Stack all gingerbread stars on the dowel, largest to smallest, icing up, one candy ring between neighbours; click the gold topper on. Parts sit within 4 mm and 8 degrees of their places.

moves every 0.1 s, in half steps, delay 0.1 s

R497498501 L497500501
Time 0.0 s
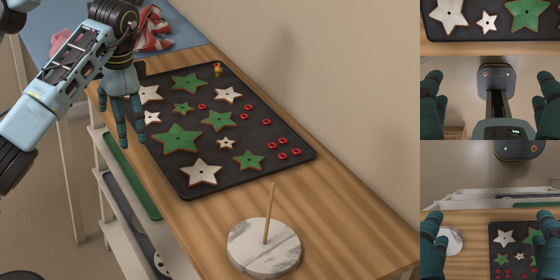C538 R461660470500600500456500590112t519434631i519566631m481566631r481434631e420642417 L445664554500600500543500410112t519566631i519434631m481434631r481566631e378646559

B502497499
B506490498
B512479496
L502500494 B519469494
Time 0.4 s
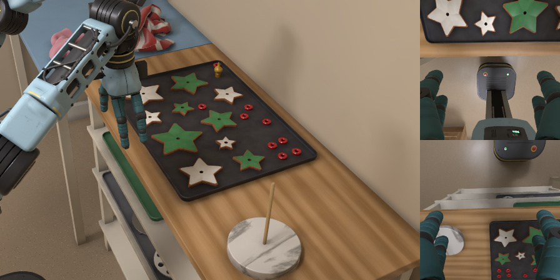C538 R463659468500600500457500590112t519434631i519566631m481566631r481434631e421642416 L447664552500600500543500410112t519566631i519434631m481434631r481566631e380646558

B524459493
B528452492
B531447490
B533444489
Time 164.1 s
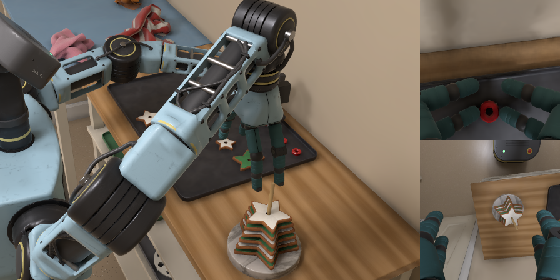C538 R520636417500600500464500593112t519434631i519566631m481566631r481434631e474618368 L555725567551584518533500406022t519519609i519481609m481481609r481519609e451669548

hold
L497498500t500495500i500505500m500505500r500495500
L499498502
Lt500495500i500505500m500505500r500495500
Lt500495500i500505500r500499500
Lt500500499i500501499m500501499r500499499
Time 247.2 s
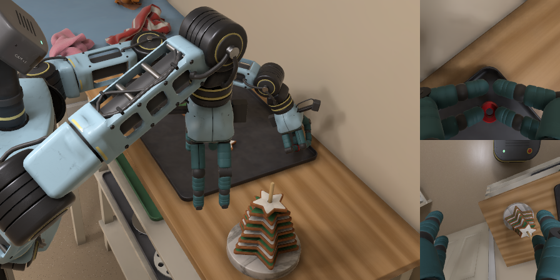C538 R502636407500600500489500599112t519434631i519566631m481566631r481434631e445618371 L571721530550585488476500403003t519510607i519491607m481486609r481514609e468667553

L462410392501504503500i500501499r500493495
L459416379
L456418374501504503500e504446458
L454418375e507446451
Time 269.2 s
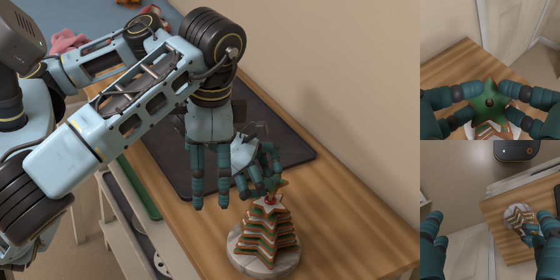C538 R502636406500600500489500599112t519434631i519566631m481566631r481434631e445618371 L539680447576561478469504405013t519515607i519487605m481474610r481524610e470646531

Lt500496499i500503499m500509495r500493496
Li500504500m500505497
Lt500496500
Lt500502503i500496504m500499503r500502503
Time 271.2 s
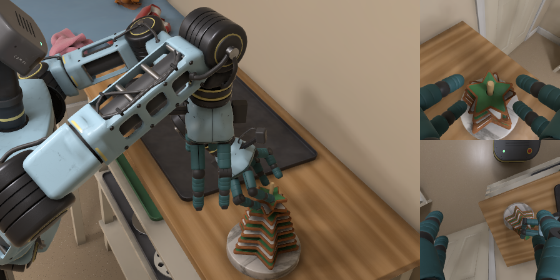C538 R502636406500600500489500599112t519434631i519566631m481566631r481434631e445618371 L536685448571567477469500405057t519537619i519463619m481464619r481537619e470648533

L485478505t500495496i500505496m500505496r500495496e492482503
L469458511500498500500t500488490i500512490m500512490r500488490e487474512
L438450531500496500500e476464533
L413458553499492502500t500491494i500510493m500509493r500490493
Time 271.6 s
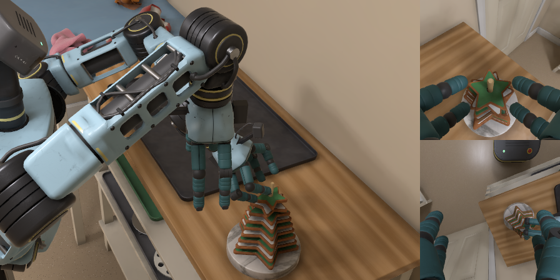C538 R503636406500600500489500599112t519434631i519566631m481566631r481434631e445618371 L534683449571567477470500405047t519531615i519468616m481468616r481532616e469646533

L419478588498484504500t500492498i500508497m500508497r500492497
L441498618498478504500t500499499i500502499m500502499r500498499
L468514641498474506500t500496500i500504500m500504500r500496500
L484522649500472506500t500498499i500503499m500503499r500497499
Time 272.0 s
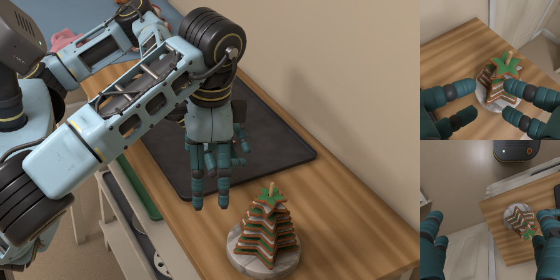C538 R502636406500600500489500599112t519434631i519566631m481566631r481434631e445618371 L522678463572567482477499403027t519522609i519478609m481478609r481522609e464642544

L492526652499470508500t500497500i500503500m500503500r500497500
L494526653499468508500t500498499i500503498m500504498r500497498e446524590
L495526654500466506500t500500501i500501500m500501500r500499500e442526584
L495528654500464506500e438528578
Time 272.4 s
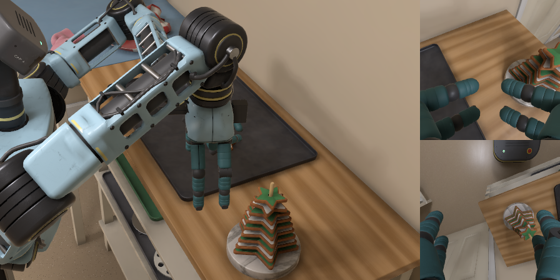C538 R502636407500600500489500599112t519434631i519566631m481566631r481434631e445618371 L521682486572569492493497400021t519519609i519481608m481482609r481519608e456645560

L496528652498464506500e436532573
L496528652497464507500
L495528654497464507500t500500499
L495528654499462508500
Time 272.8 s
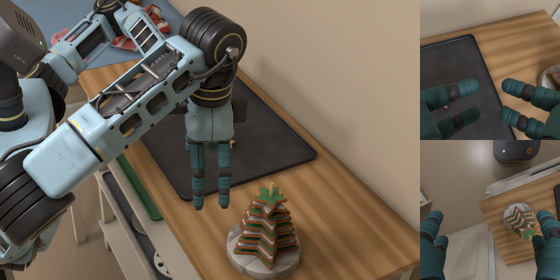C538 R502636407500600500489500599112t519434631i519566631m481566631r481434631e445618371 L521686510570571505511495401022t519519610i519481609m481481609r481519609e446650573

L495528654500462506500
L495528654500462506500
L495528654500462506500
L495526654498462506500e443530529
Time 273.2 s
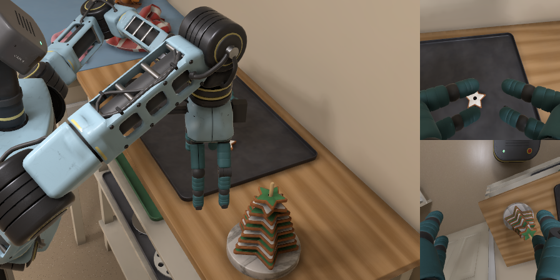C538 R502636407500600500489500599112t519434631i519566631m481566631r481434631e445618371 L521691535565574517531495405022t519519609i519481609m481481609r481519609e435657581

L495526654497462507500
L495526654497462507500
L495526654499462508500
L495528654500462506500
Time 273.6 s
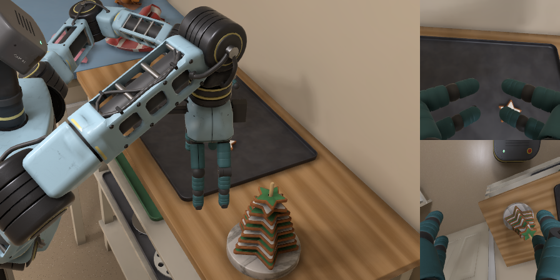C538 R502636407500600500489500599112t519434631i519566631m481566631r481434631e445618371 L520695559558577528549494413022t519519609i519481609m481481609r481519609e426662586

L495528654500462506500
L494526651500462506500
L494526651500462506500
L494526653500464506500
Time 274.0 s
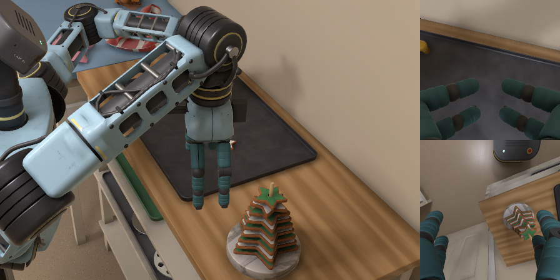C538 R502636407500600500489500599112t519434631i519566631m481566631r481434631e445618371 L520700583548579537566495425022t519519609i519481609m481481609r481519609e422665587

L494526653500464504500
L494526653500466504500e512496496
L494524651500466504500
L494524653500466504500
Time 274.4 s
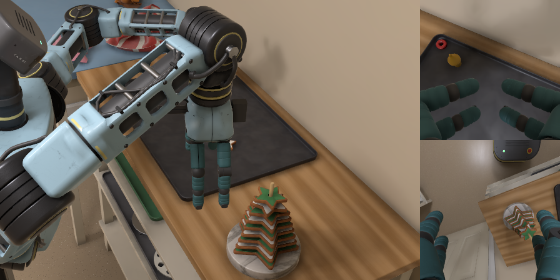C538 R502636407500600500489500599112t519434631i519566631m481566631r481434631e445618371 L519704607538581544579497438022t519519609i519481609m481481609r481519609e421667588

L494524651500468504500
L494524651500468504500
L493530649501470503500
L494538640501472503500
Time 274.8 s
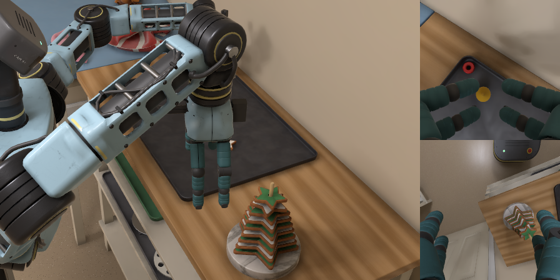C538 R502636407500600500489500599112t519434631i519566631m481566631r481434631e445618371 L518708631527583549588499453022t519519609i519481609m481481609r481519609e428666586

L494550610501478503500
L496556574502484501500
L497544540
hold
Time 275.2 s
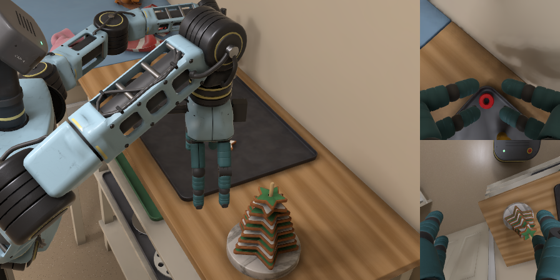C538 R502636407500600500489500599112t519434631i519566631m481566631r481434631e445618371 L518717648520584551593500464022t519519609i519481609m481481609r481519609e440668581

L498508506
hold
hold
hold
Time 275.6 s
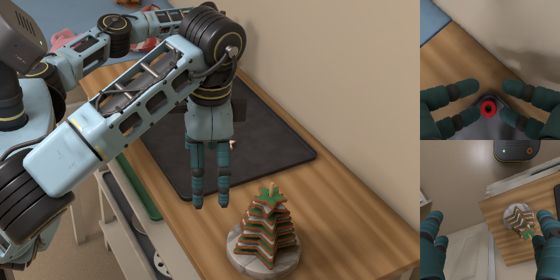C538 R502636407500600500489500599112t519434631i519566631m481566631r481434631e445618371 L518719650520583552594500465022t519519609i519481609m481481609r481519609e442669580

hold
hold
L500498496
L500498494
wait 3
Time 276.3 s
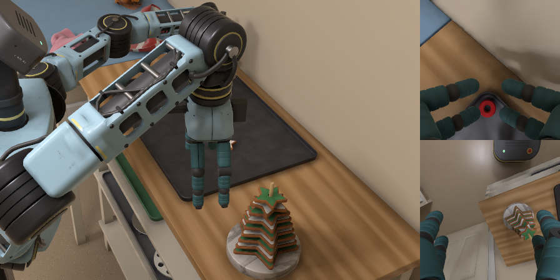C538 R502636407500600500489500599112t519434631i519566631m481566631r481434631e445618371 L518719649520583552594500465022t519519609i519481609m481481609r481519609e442670580

hold
L494502498500498500500t500499500i500501500m500502500r500499500
L492510499500496500500t500498499i500504498m500504498r500496498
L489516500500494500500t500499500i500501500m500502500r500499500
L491518501500494500500t500498499i500504498m500504498r500496498
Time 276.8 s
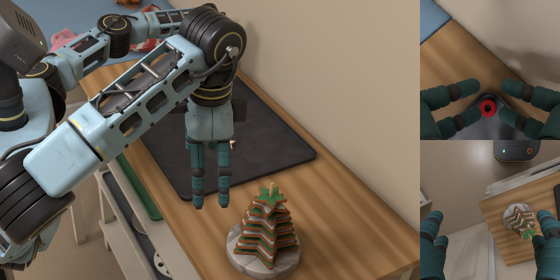C538 R502636407500600500489500599112t519434631i519566631m481566631r481434631e445618371 L517720649519583552594500466019t519518608i519483608m481484608r481517608e442670580

L494518500t500500501i500499501m500499501r500501501
L494518498m500498501
L497516497500498500500
L497514497
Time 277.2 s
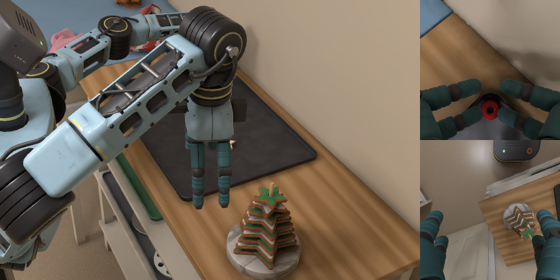C538 R502636407500600500489500599112t519434631i519566631m481566631r481434631e445618371 L517723650518583552595500468018t519518609i519483608m481484609r481517609e442671580

hold
hold
hold
hold
L498500499t500495500i500505500m500505500r500495500
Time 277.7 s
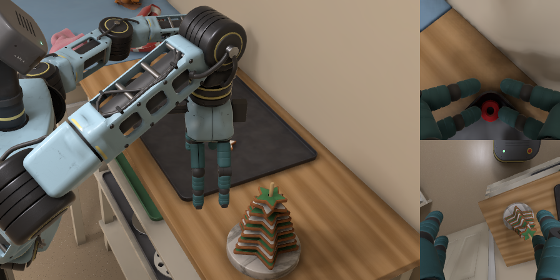C538 R502636407500600500489500599112t519434631i519566631m481566631r481434631e445618371 L517725650518583552595500468019t519518609i519483609m481483609r481517609e442672580

L497500501
Lt500495500m500505500r500495500
Lt500495500i500505500m500499500r500501500
Lt500499499i500501499m500502498r500498498
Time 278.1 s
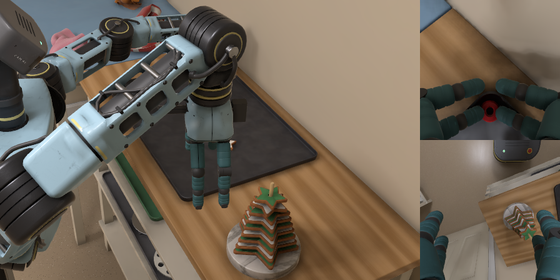C538 R502636407500600500489500599112t519434631i519566631m481566631r481434631e445618371 L517725650518583552595500468009t519513609i519487609m481486610r481514610e443672580

Lt500499498i500502498m500504497r500496497
L499498497
L499492497m500505498r500495498
L499480497i500502498m500505497r500495497
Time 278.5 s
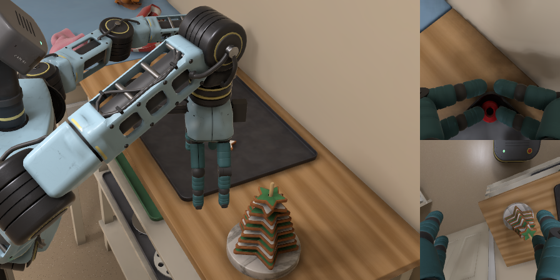C538 R502636407500600500489500599112t519434631i519566631m481566631r481434631e445618371 L517725650517583552595500468006t519511607i519489607m481486609r481514609e443672580

L499466497t500499499m500506496r500494496
L496454498i500502498
L496448498i500502499
L496460498i500501500r500494496
